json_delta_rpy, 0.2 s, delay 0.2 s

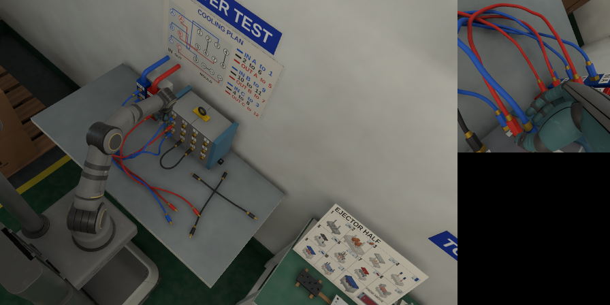R 572 142 179, 27 -38 -89, -7 91 -41, 25, tips 12 20 104, 18 58 105, 3 58 105. Base. Camera -75 -430 1392, 50 19 -84, 61 -77 19

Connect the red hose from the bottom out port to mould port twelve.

{"arm": {"position": {"x": -36.4, "y": -18.5, "z": 13.5}, "rotation": {"roll": 2.0, "pitch": -0.4, "yaw": -8.1}, "grip": 0.30}}
